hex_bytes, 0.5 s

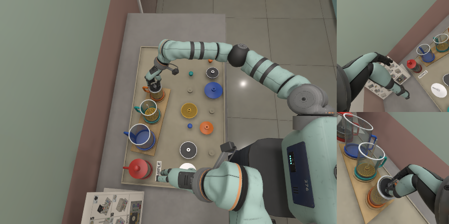R -121 844 416, 6 97 -22, -96 0 -28, 4, tips 13 28 104, 13 51 105, 6 38 54. L -4 543 4, 0 100 0, 100 0 -7, 81, tips 13 10 103, 18 -89 104, 3 -90 105. Base. Camera 1854, -6 95 32, 100 7 0

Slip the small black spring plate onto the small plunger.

82280A74B800800800E117F677A8147F48798178007F380F800800800800800800000800800800800800800800800800800800800
